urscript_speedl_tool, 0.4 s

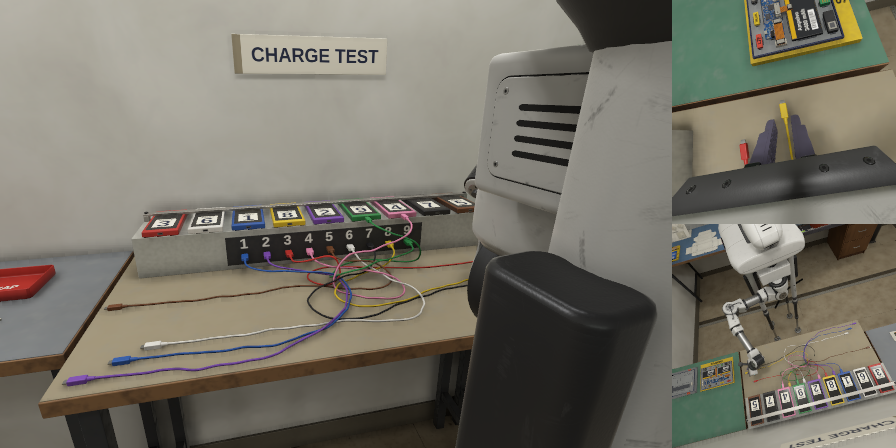R 434 360 805, 56 82 15, 26 0 -97, 21. Base. Camera 410, 0 33 94, 100 0 0

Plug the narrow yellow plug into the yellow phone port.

speedl(in_tool([0.004, -0.002, 0.078, -0.01, 0.02, 0.02]), a=5)
rq_move(207)
set_base([0.000, 0.000, 0.000])
